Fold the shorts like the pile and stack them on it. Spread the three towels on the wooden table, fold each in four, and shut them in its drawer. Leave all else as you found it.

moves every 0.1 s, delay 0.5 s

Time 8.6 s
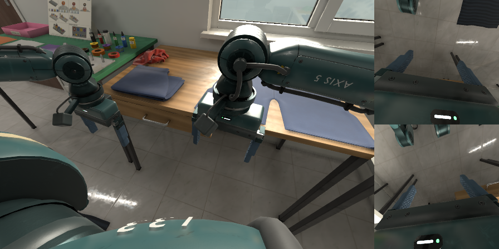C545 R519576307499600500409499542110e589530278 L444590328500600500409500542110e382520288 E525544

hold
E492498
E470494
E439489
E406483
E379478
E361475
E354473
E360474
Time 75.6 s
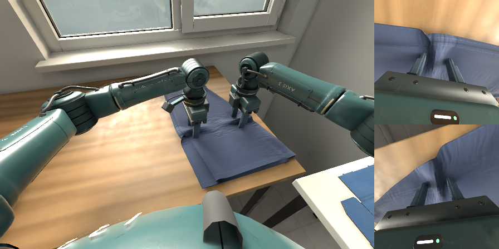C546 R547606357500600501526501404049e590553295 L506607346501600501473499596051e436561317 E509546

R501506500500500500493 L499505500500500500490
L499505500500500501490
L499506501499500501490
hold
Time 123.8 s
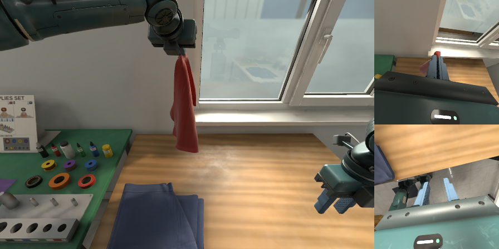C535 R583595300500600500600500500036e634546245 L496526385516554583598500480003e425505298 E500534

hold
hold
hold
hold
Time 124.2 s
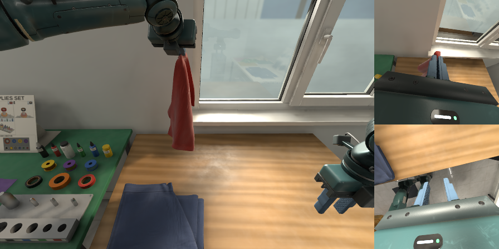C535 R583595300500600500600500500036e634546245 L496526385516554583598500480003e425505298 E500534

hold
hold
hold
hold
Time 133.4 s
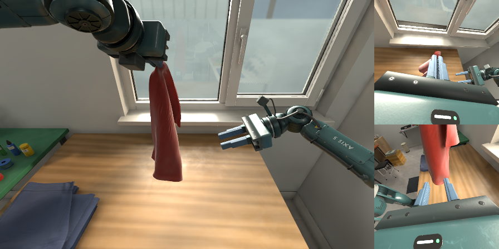C535 R526580345407536500500500600036e612573279 L483526350521554582597500476003e400502283 E500534

hold
hold
hold
hold
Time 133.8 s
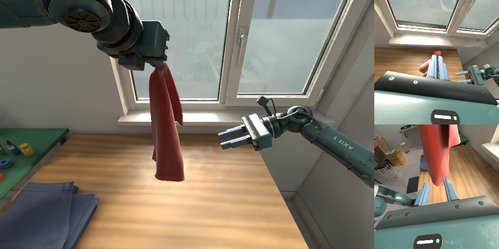C535 R526580345407537501501500600036e612573279 L483526350521554582597500475003e400503283 E500534

hold
hold
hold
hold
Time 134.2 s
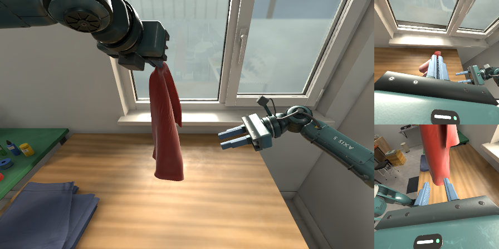C535 R526580345407537501501500600036e612573279 L483526350521554582597500475003e400503283 E500534

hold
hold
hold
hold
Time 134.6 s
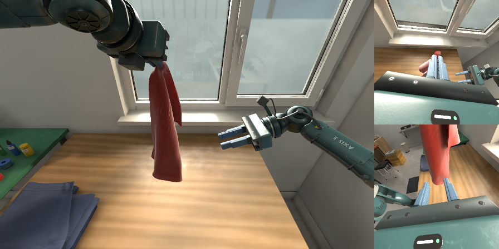C535 R526580345407537501501500600036e612573279 L483526350521554582597500475003e400503283 E500534

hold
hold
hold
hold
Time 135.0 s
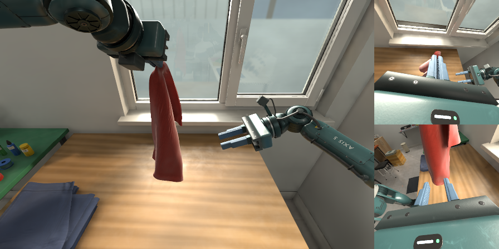C535 R526580345407537501501500600036e612573279 L483526350521554582597500475003e400503283 E500534

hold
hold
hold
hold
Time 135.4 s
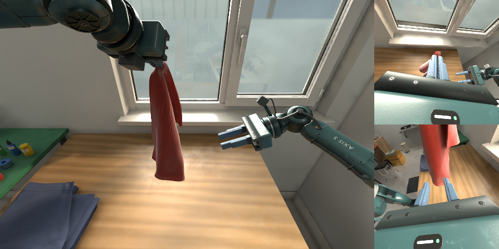C535 R526580345407537501501500600036e612573279 L483526350521554582597500475003e400503283 E500534

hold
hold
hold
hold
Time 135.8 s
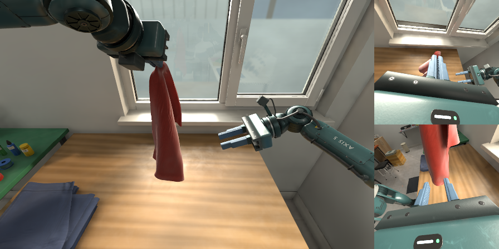C535 R526580345407537501501500600036e612573279 L483526350521554582597500475003e400503283 E500534

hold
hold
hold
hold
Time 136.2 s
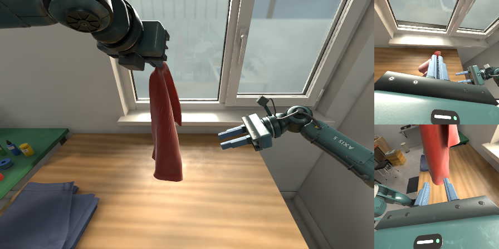C535 R526580345407537501501500600036e612573279 L483526350521554582597500475003e400503283 E500534

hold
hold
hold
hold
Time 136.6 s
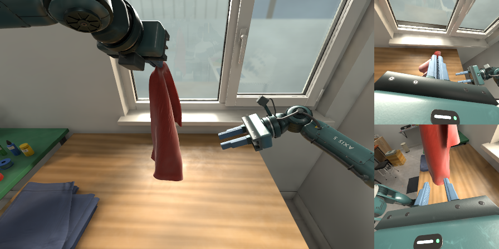C535 R526580345407537501501500600036e612573279 L483526350521554582597500475003e400503283 E500534

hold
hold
R494499510500500505508
R488497519500500510516
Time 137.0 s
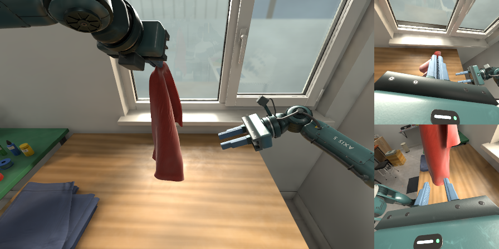C535 R526580345407537501501500600036e612573279 L483526350521554582597500475003e400503283 E500534

R486497522500500511500
R487496522500500511515
R487496521500500511500
R488496519500501510500
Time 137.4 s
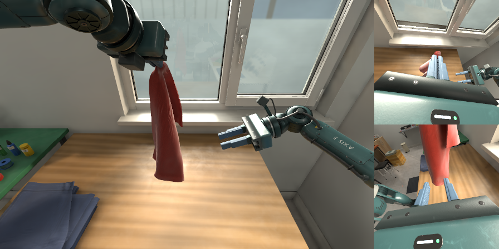C535 R525580345407536501501500600036e612573279 L483526350521554582597500475003e400503283 E500534

R493498512500501506500
hold
R500499500
hold
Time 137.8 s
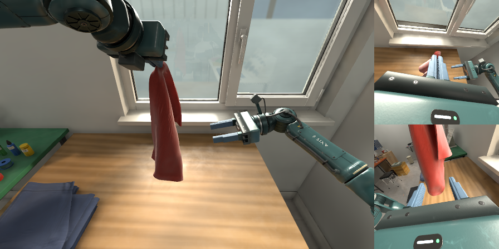C535 R520579355402519500500500600060e603577285 L483526350521554582597500475003e400503283 E500534

hold
hold
hold
R498499500500504500500
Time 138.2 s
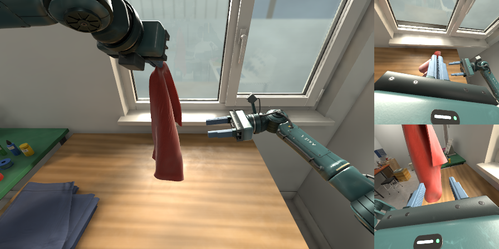C535 R517578359401512501501500600060e597580288 L483526350521554582597500475003e400503283 E500534

R495498499500508500503
R492496498500511499500
R491495497500514499496
R491494497500515499500
R491495497500515499500
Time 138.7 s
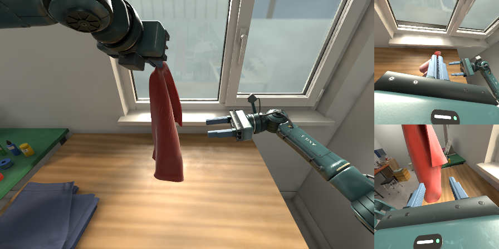C535 R517578359401512501501500600060e597580288 L483526350521554582597500475003e400503283 E500534

R491495497501515500500
R491495497500514500500
R492495497500514499500
R493495498500514499503
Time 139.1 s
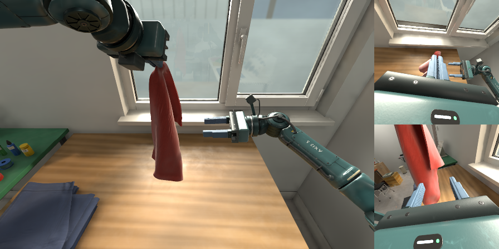C535 R514576358402513517517500598058e602581283 L483526350521554581597500475003e400503283 E500534

R493496496500510500500e508478504
R494496496500507501497e499503499
R495497497500507500500e493520496
R497497499500508500497e490525495
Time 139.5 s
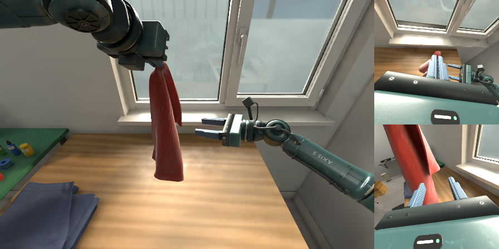C535 R510574357409514539539500592058e608578280 L483526350521554582597500475003e400503283 E500534

R495496499500510500500 L500499500
R493495498500513499500
R495495499500513499500
R497496499500510500500
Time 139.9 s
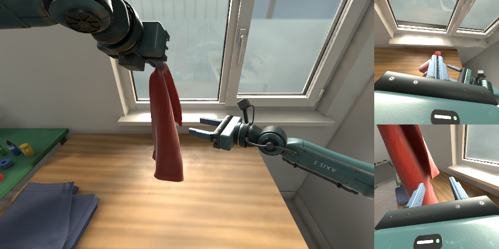C535 R507573355416514553553500585058e612571280 L483526350521554582597500475003e400503283 E500534

R498498499500506500500
hold
hold
hold
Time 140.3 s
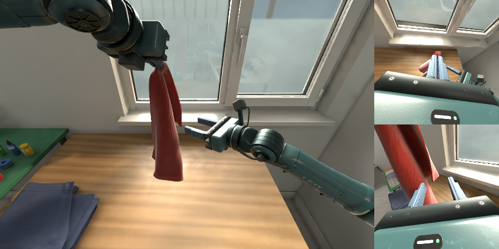C535 R504571354425515565565499576055e604585278 L483526350521554581597500475003e400503283 E500534

R491502509500500501503
R482503518500500501496
R481504519
R484504516500500500494 L500500500
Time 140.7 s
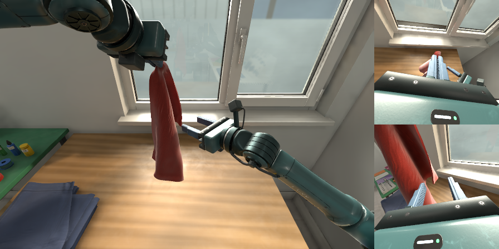C535 R503570354432515572573499569055e599591277 L483525350521554582597500475003e400503283 E500534

R489503512
R493501508
R496500504
R499500501
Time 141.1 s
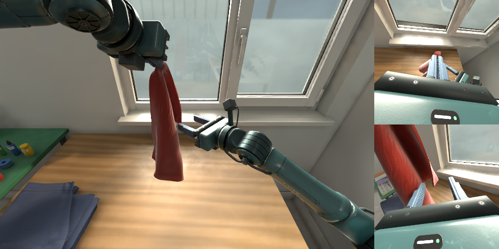C535 R499570358432515572573500569056e594592280 L483525350521554582597500475003e400503283 E500534

hold
R500500500500500500488
R500500500
hold
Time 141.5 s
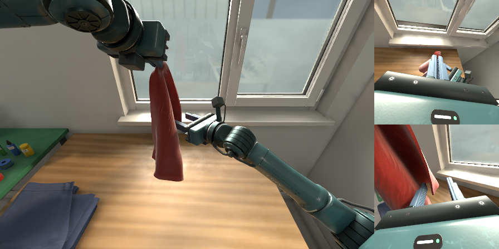C535 R494572364432515572572500569050e588592284 L483526350521554582597500475003e400503283 E500534

hold
R500500500500500500487
hold
hold
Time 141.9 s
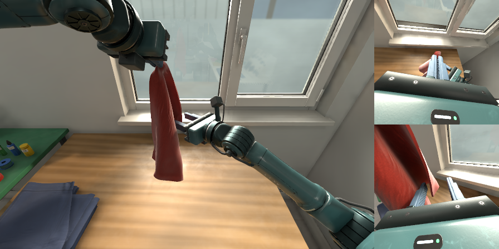C535 R494572364432515572573500569047e588592284 L483526350521554582597500475003e400503283 E500534

hold
R500500500500500500488
hold
hold
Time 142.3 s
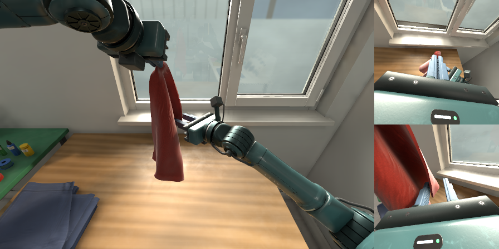C535 R494572364432514572572500569029e588592284 L483526350521554582597500475003e400503283 E500534

hold
R500500500500500500487
hold
hold
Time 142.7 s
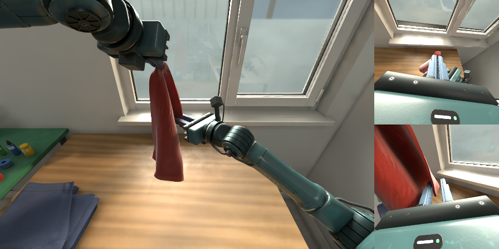C535 R494572364432515572572500569016e588592284 L483526350521554582597500475003e400503283 E500534

hold
hold
hold
hold
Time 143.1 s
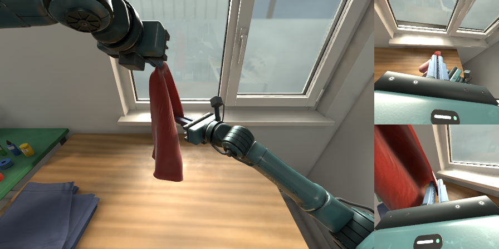C535 R494572364432515572572500569004e588592284 L483526350521554582597500475003e400503283 E500534

hold
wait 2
R505495497501498494500e512485506 L497501501500499500500
R510491494502496488500e521473511 L494502502500498500500
R512489493502496486500e521470511 L494502502500498500500
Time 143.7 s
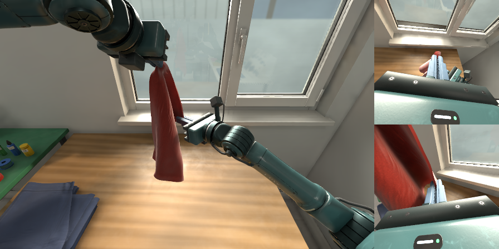C535 R494572364432515572572500569003e588592284 L483526350521554582597500475003e400503283 E500534

R511489493501496486500 L494502501500498500500
R510488494502496486500 L494501502500498501500
R510488494502496487500 L494501502500498501500
R510488494502496487500 L494502502500498500500
R510487495502496486500 L494502502500498500500e498498497
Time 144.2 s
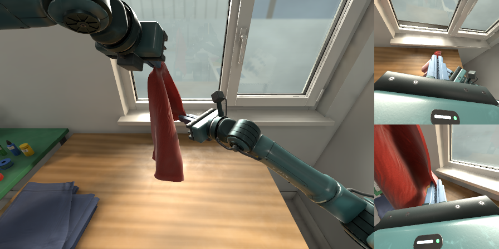C535 R496569362431521570570491571003e592586286 L481526350520554582597500477003e399503283 E500534

R510487496502495486500 L494502502500497500500
R510487496502496486500 L495501501
R509487496502496486500 L496502501500498500500
R509487497502496487500 L495502502500497500500
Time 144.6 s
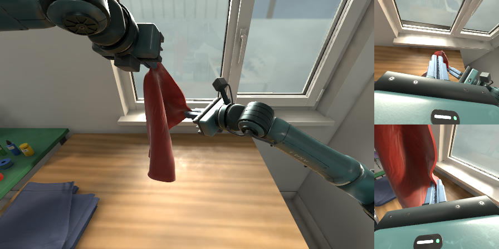C535 R502563359434534566561473575003e600572290 L478527351516554582598500480003e398503282 E500534

R510486498502498487500 L496502502500497501500
R510486499502500487500 L497502502500498501500
R509485498502501487500 L496501502500497500500
R509485498502501487500 L495501502500497500500
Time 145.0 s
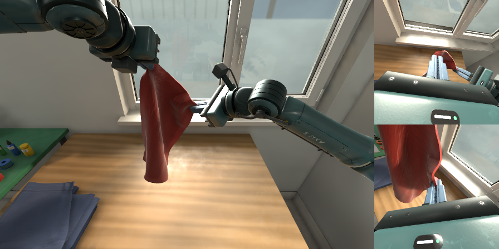C535 R505558357437545564550460577003e602564292 L476527352514554583599500483003e398503281 E500534

R509485499502501487500 L496502501500497500500
R509485499502501487500 L497502501500497500500
R509484499502501487500 L497502502500497500500
R509483499502501487500 L496501502500497500500
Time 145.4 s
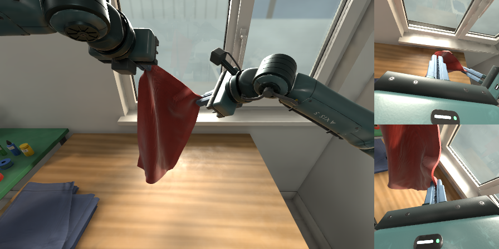C535 R510552356446555564539449577003e602555295 L475528353510554583599501487003e398503282 E500534

R508483499502501487500 L496502501500497500500
R508483499502501487500 L497502501500497500500
R508483499502501487500 L498501502500497500500
R508483499502501487500 L498501502500497500500
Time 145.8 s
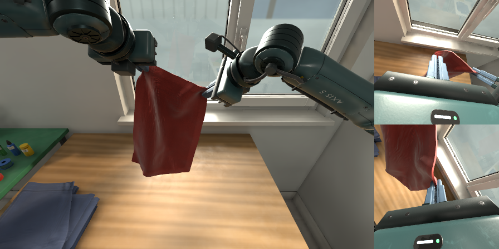C535 R514545356459562567529440574003e600546297 L473529353507554584600500492003e399503282 E500534

R508482500502501487500 L498502501500497500500
R507483500502501488500 L498501501500497500500
R504489500501501492500
L499500500
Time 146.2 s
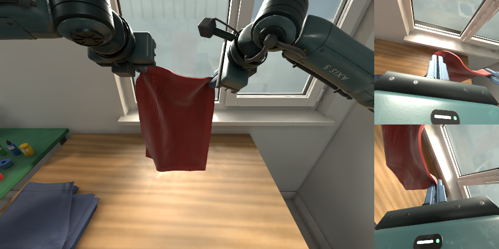C535 R517538355473567569518433572003e597537299 L472530354503554584600500496003e399503282 E500534

hold
R501500500 L500500500
hold
R500500500
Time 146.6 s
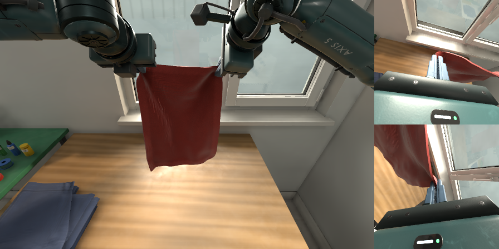C535 R521531355486569571506429570003e593528300 L471530355500554584600500500003e400502283 E500534

hold
hold
hold
hold
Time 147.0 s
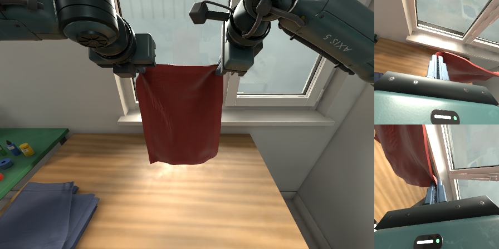C535 R521530355487569571505429570003e593527300 L470530355500554584600500500003e400502283 E500534

hold
hold
hold
hold
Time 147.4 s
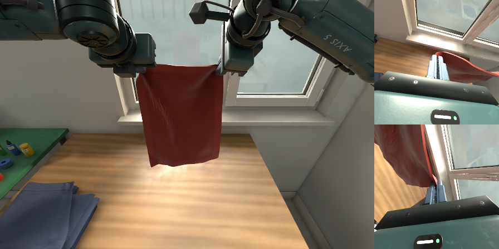C535 R521530355487569571505429570003e593527300 L471530355500554584600500500003e400502283 E500534

hold
hold
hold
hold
